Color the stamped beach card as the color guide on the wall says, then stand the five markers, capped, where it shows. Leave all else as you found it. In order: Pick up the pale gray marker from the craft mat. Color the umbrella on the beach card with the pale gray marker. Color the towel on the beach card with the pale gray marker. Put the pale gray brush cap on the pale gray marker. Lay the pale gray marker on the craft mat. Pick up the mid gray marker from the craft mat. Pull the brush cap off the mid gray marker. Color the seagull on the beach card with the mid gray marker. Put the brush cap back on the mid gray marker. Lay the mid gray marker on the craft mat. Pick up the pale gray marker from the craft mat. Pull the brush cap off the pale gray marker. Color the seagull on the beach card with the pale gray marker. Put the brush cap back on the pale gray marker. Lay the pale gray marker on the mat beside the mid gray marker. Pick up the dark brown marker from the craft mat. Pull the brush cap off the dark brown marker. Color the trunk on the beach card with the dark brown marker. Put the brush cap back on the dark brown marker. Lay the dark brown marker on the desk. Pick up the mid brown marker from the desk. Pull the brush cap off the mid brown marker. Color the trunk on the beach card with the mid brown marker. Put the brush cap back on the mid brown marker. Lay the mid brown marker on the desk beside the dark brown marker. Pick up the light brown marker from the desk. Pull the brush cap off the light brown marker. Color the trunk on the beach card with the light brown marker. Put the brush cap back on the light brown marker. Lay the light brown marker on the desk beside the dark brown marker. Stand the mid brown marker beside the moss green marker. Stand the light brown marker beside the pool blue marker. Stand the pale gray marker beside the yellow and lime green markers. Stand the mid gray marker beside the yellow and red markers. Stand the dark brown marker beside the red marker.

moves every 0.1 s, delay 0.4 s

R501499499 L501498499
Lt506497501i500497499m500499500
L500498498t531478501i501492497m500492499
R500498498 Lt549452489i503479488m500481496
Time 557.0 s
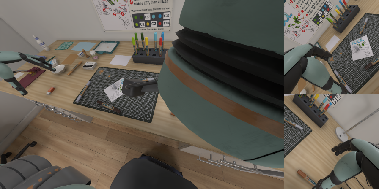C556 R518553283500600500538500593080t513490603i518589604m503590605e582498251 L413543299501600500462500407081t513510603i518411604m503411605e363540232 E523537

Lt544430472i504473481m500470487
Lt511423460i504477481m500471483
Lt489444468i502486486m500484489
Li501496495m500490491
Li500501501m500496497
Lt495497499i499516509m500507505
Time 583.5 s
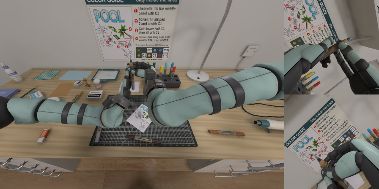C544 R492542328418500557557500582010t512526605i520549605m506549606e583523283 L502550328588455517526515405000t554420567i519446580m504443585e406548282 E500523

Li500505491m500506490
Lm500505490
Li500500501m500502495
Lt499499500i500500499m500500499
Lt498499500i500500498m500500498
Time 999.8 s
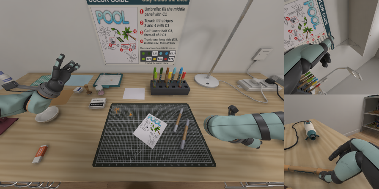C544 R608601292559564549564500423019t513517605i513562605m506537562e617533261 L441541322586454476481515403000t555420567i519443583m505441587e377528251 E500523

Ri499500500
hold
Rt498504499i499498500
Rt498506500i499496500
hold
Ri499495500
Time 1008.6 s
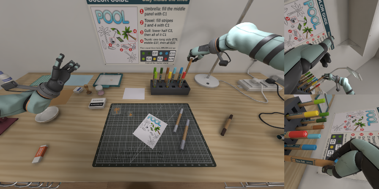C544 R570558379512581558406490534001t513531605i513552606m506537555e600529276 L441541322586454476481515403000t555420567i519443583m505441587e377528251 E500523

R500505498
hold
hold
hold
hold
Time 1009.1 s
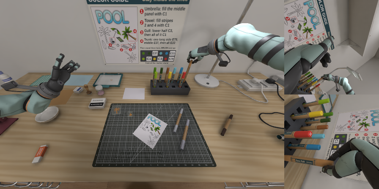C544 R570561378515582555406495534001t513531605i513552606m505537556e599529276 L441541322586454476481515403000t555420567i519443583m505441587e377528251 E500523

hold
hold
hold
hold
hold
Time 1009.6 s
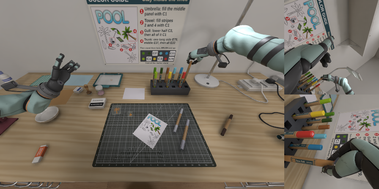C544 R570562378515582555406495534001t513531605i513552606m505537556e600530276 L441541322586454476481515403000t555420567i519443583m505441587e377528251 E500523

hold
hold
R500503497
R500508497
R501514498
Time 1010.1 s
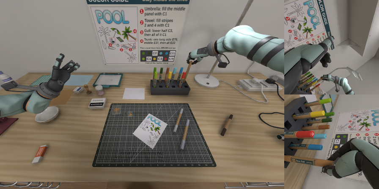C544 R570562378515582555406495534001t513531605i513552606m505537556e600530276 L441541322586454476481515403000t555420567i519443583m505441587e377528251 E500523

R501518499
R500516499
R500511498
R500504498
hold
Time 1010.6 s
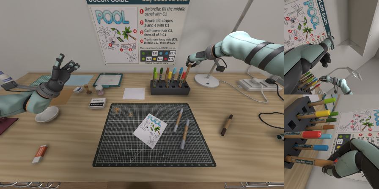C544 R570566378515582555406495534001t513531605i513552606m505537556e601532276 L441541322586454476481515403000t555420567i519443583m505441587e377528251 E500523

hold
hold
hold
hold
hold
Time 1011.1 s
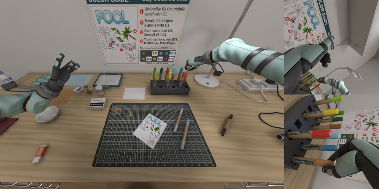C544 R570571378515582555406495534001t513531605i513552606m505537556e601534276 L441541322586454476481515403000t555420567i519443583m505441587e377528251 E500523

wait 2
Ri500497499
Rt500502500i500499500
Rt500499500i500501500
Rt500498500i500501500
Rt500498500i500501500
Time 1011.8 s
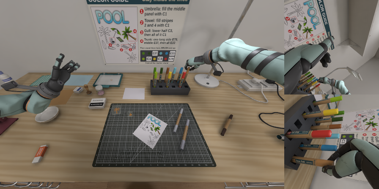C544 R570571378515582555406495534001t513531605i513552606m505537556e601534276 L441541322586454476481515403000t555420567i519443583m505441587e377528251 E500523

Rt500497500i500502500
Rt500494500i500505500
Rt500491500i500506500m500499503
Ri500504500m500500504
Rm500500504
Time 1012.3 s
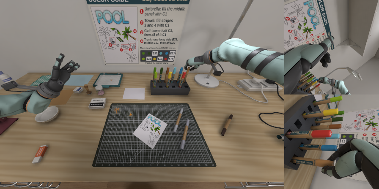C544 R570571378515582555406495534003t513530605i513554606m505537556e601534276 L441541322586454476481515403000t555420567i519443583m505441587e377528251 E500523

Ri499500499m500501503
Rm500500502
Rm500500502
hold
R500498498
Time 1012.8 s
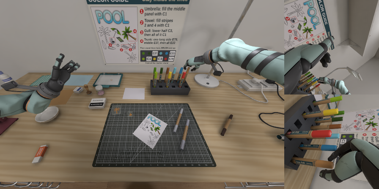C544 R570571378515582555406495534015t513520605i513559606m505536560e601534276 L441541322586454476481515403000t555420567i519443583m505441587e377528251 E500523

R500494497
R500488496t499498499i500502500
R500479492500498498500t499497499
R500473486499495495500
R499484477496489490500
R499500469493483483500t500499500
R499510466492479480500
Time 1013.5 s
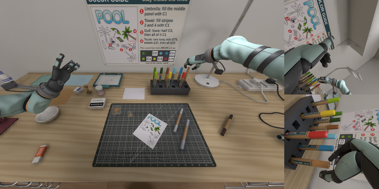C544 R570568377516582555406495534016t513519604i513560605m505536562e602533275 L441541322586454476481515403000t555420567i519443583m505441587e377528250 E500523

R499512465491478479500e500492497
R497512464490478478500
R495511464490478478500
R495512465489478478500
R494512465489478478500
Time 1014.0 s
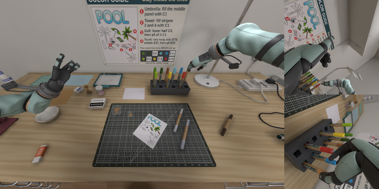C544 R570565365522582553402519510019t512517604i513561605m505537562e605528272 L441541322586454476481515403000t555420567i519443583m505441587e377528251 E500523

R492512466489478478500
R492512467488479478500
R490512468488479479500
R489512468488479479500e482493510
R488512468487479479500e478493512
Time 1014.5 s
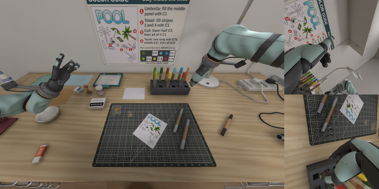C544 R568572344535579550428557461019t512517604i513561605m505537562e604523270 L441541322586454476481515403000t555420567i519443583m505441587e377528251 E500523

R487512469487479479500e476494513
R485512470487478479500
R483510471487478479500
R482511471487479480500
R481511473487479481500
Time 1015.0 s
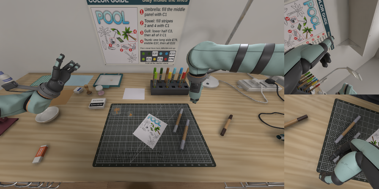C544 R563579329545574550471565430019t512517604i513561605m505537562e598519274 L441541322586454476481515403000t555420567i519443583m505441587e377528251 E500523

R480511474486479481500
R479509475486478481500
R477509476487478483500
R476509478487479484500
R479507482489482486500
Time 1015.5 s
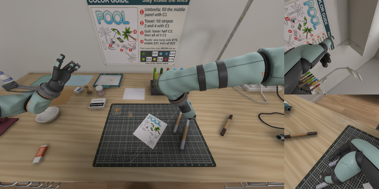C544 R553586314551567554528546416019t512517604i513561605m505537562e581517281 L441541322586454476481515403000t555420567i519443583m505441587e378528251 E500523

R483505486491486490500
R489503490494490493500
R494501493496494496500
R497500496
R500499499500499500500
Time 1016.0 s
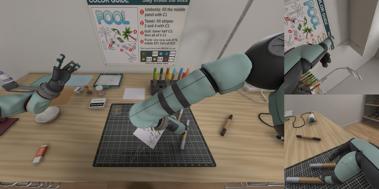C544 R540591301550564559572507431019t512517604i513561605m505537562e556517285 L441541322586454476481515403000t555420567i519443583m505441587e378528251 E500523

R501499499
hold
hold
hold
R501499500
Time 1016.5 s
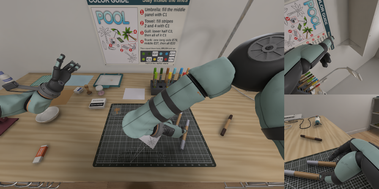C544 R537593299549564559577500437019t512517604i513561605m505537562e550518285 L441541322586454476481515403000t555420567i519443583m505441587e378528251 E500523

R502499500
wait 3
R501503499
R502508499
R504515499
R505520499500501500500
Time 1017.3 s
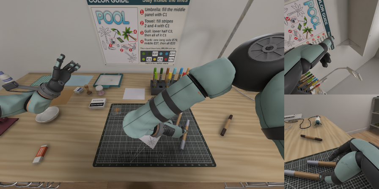C544 R537593299549564559577500437019t512517604i513561605m505537562e550518285 L441541322586454476481515403000t555420567i519443583m505441587e378528251 E500523

R504519498
R502515499
R501511499
R501508499
R501504499
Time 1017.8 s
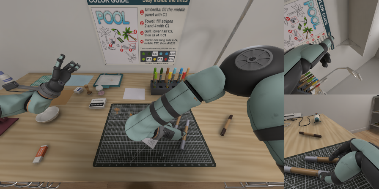C544 R538598299549564559577500437019t512517604i513561605m505537562e550524287 L441541322586454476481515403000t555420567i519443583m505441587e378528251 E500523

hold
R501500499
Rt499501501
Rt499503500i500497500
Rt500511498i501489498m500500498
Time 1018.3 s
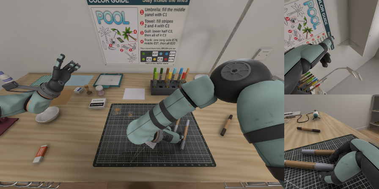C544 R539606299549564559577500436019t513517604i513561605m505537562e549529289 L441541322586454476481515403000t555420567i519443583m505441587e378528251 E500523

Rt500520495i502481495m500500497
Rt501522493i503478493
Rt501517494i502484494m500500497
Rt500508498i501493498m500500497
Rt499502500i499498500
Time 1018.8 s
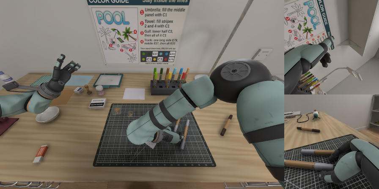C544 R539606299549564559577500436016t514519604i513559605m505536562e549530289 L441541322586454476481515403000t555420567i519443583m505441587e378528251 E500523

Rm500500497
Rt500504499i500495499
Rt500505499m500500498
Rm500500498
R501498499t500506499
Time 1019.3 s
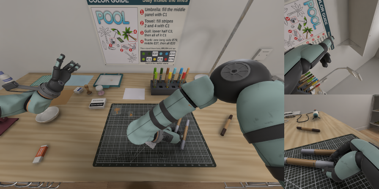C544 R539606299549564559577500436002t514528603i515549603m505537557e549530289 L441541322586454476481515403000t555420567i519443583m505441587e378528251 E500523

R501494499i501494499m500501498
R501488499
R501478499t500507498i500493498
R500468499500500501500t500508498
R500457501501501503500i501492497e512470491
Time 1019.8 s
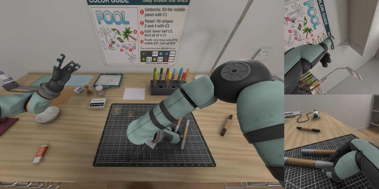C544 R539606299549564559577500436002t514528603i514549604m505537554e549529289 L441541322586454476481515403000t555420567i519443583m505441587e378528251 E500523

R500453503504502506500t501509497e514464486
R498467506508505515500t502511496i502489496e522472488
R495483510512507523500t502514495i502488495
R495490512513507526500t502516494i502485494
R496492512513507526500t502517494i503483493
